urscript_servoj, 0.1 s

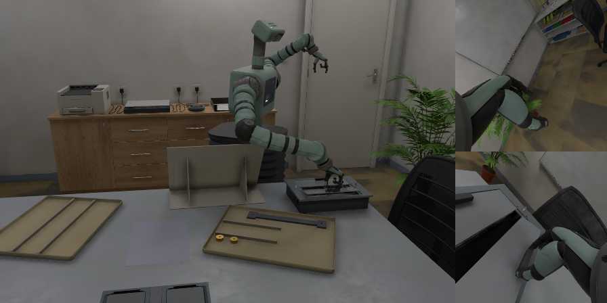R joints 25 67 -36 93 -118 47 157, 481 -355 96, 0 0 -100, 86 51 0, 26, tips 11 10 104, 12 61 105, 5 38 52. L joints -59 81 97 121 137 -101 46, 261 461 489, 0 0 -100, -100 0 0, 34, tips 12 -7 105, 12 -72 105, 5 -37 62. Torso joints 296. Base. Camera 632 -1883 742, -36 88 -31, 92 38 0
servoj([0.4277, 1.1611, -0.6297, 1.6209, -2.0625, 0.8134, 2.7464]) # right
rq_move(171) # right
set_thumb([0.011, 0.010, 0.104]) # right
set_index([0.012, 0.061, 0.105]) # right
set_middle([0.005, 0.038, 0.052]) # right
servoj([-1.0363, 1.4125, 1.6975, 2.1099, 2.3915, -1.7544, 0.8006]) # left
rq_move(147) # left
set_thumb([0.012, -0.007, 0.105]) # left
set_index([0.012, -0.072, 0.105]) # left
set_middle([0.005, -0.037, 0.062]) # left
set_torso([0.296])
set_base([0.000, 0.000, 0.0000])

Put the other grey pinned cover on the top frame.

servoj([0.4295, 1.1547, -0.6288, 1.6184, -2.0659, 0.8100, 2.7510]) # right
rq_move(219) # right
set_thumb([0.016, 0.036, 0.099]) # right
set_index([0.014, 0.043, 0.100]) # right
servoj([-1.0359, 1.4133, 1.6957, 2.1075, 2.3910, -1.7536, 0.7986]) # left
set_base([0.000, 0.000, 0.0003])
